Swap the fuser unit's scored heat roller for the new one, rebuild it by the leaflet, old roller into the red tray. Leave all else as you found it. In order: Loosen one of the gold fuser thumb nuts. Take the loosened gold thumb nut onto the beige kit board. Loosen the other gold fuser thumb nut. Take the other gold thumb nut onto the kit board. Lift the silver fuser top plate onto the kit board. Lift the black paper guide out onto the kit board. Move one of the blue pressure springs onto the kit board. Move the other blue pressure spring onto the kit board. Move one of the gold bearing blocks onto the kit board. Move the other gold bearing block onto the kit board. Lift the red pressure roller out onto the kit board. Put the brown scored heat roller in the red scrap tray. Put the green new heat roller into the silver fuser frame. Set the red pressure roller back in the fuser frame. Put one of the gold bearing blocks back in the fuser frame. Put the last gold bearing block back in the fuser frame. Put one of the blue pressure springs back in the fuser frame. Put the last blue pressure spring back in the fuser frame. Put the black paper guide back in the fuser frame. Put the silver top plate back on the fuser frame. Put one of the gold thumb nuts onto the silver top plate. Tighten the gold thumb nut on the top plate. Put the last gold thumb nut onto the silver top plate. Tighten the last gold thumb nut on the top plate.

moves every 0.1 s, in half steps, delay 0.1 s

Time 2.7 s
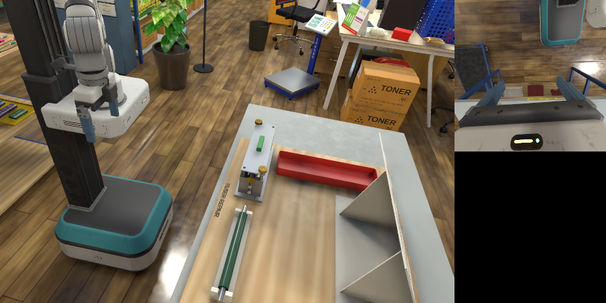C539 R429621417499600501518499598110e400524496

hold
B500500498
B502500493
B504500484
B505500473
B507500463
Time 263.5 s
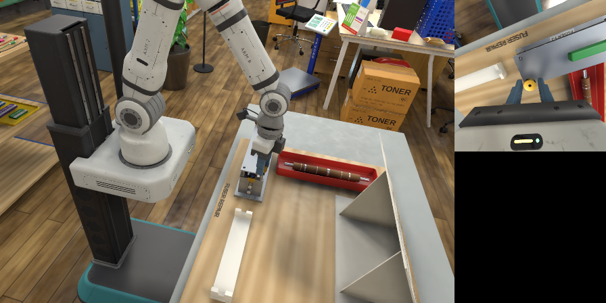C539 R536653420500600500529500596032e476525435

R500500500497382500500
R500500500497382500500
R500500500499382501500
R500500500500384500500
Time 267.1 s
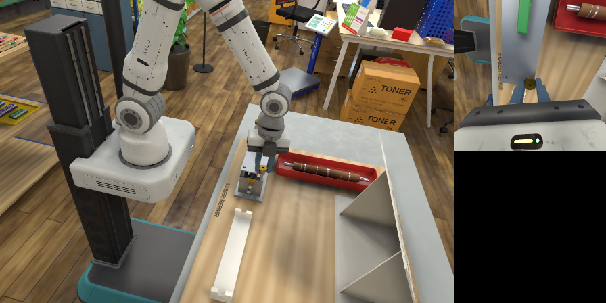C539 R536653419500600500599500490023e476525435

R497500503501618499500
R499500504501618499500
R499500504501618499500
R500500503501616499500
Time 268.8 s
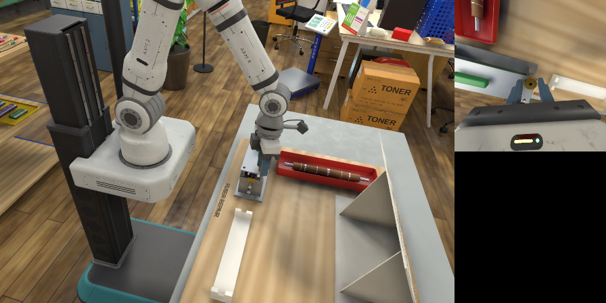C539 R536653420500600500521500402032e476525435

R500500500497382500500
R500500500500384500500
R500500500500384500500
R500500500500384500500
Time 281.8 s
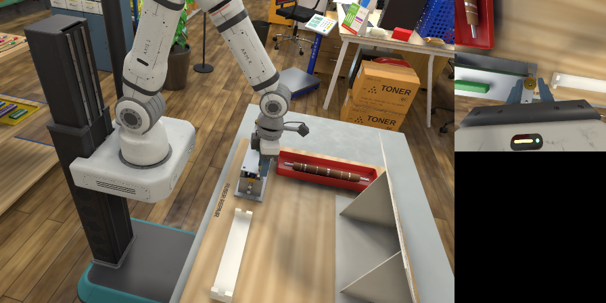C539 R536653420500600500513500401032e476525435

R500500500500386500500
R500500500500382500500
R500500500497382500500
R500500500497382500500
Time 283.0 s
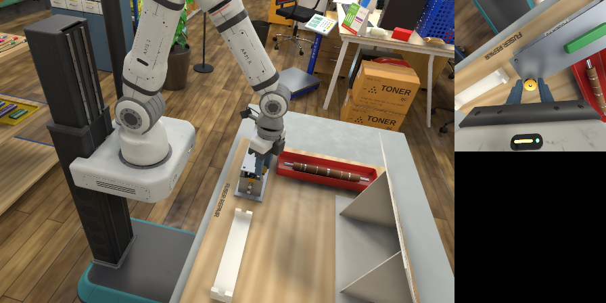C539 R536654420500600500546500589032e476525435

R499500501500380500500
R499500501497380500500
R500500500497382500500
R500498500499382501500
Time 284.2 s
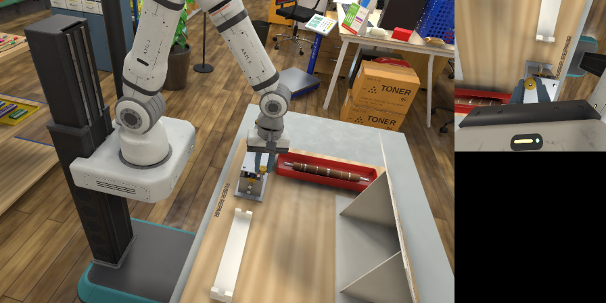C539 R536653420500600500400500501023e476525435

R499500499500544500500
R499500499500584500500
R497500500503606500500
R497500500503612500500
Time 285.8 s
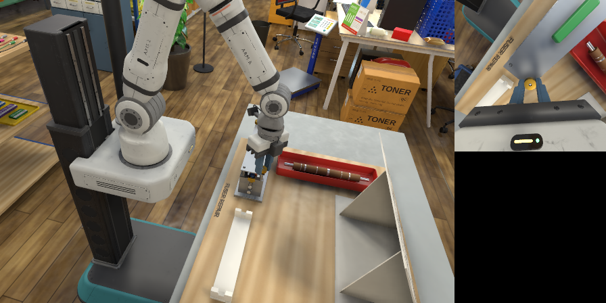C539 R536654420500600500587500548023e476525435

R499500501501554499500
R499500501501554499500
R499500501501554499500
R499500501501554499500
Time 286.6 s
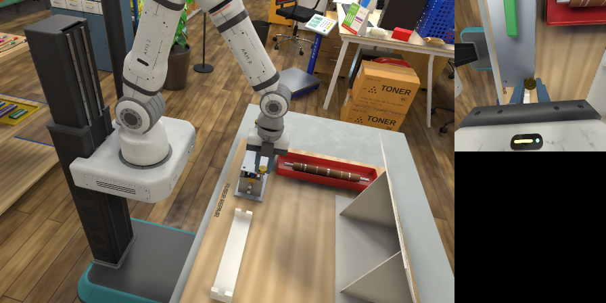C539 R536654420500600499598500480023e476525435

R500500500500490500500
hold
hold
hold
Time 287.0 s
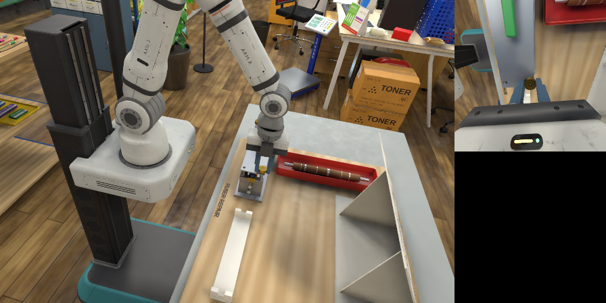C539 R536654420500600500598500482023e476525435

hold
R500500500500498500510
hold
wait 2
R500492500
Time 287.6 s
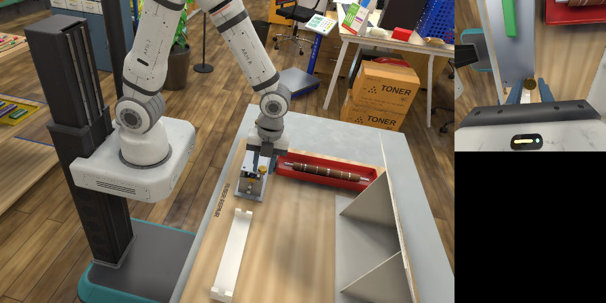C539 R536654420500600500598500482033e476525435

R500476500
R496456504500488500517
R488438513500462500500
R478430521500436500500
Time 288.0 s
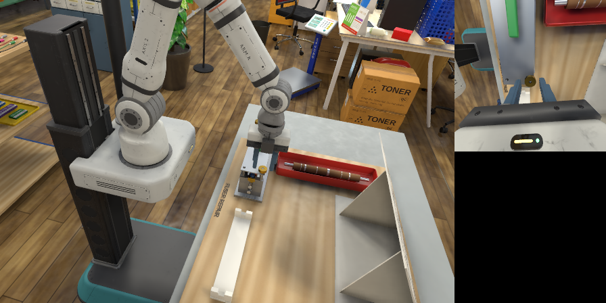C539 R536649420500600500599500485042e472524436

R470434529500420500500
R464446535499416501500
R464458535499416501500
R470470529501426501500
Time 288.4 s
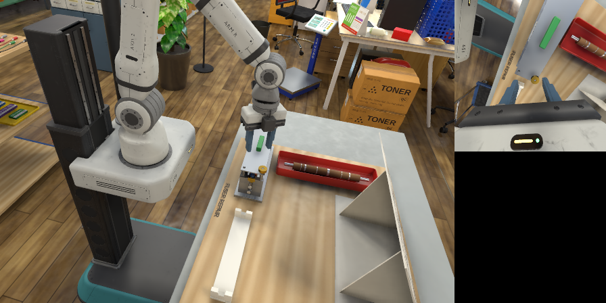C539 R530635426500600499590500544050e454521442

R481482518501444501500
R492492509500464500500
hold
R499500501
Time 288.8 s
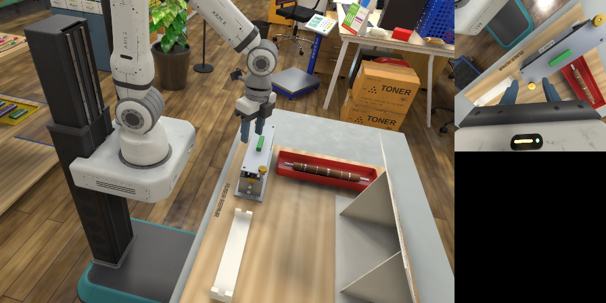C539 R526631430500600500569500572050e450521442

hold
hold
hold
hold
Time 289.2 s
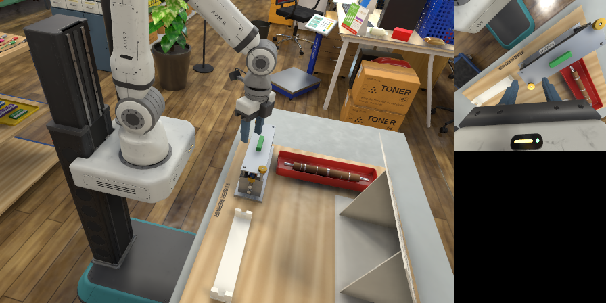C539 R526631430500600500568500573050e449521443

hold
hold
hold
hold
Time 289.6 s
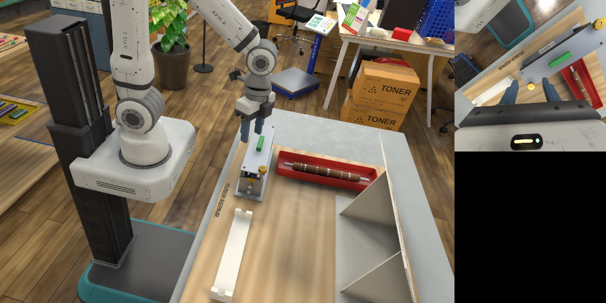C539 R526631430500600500568500573050e449521443

done
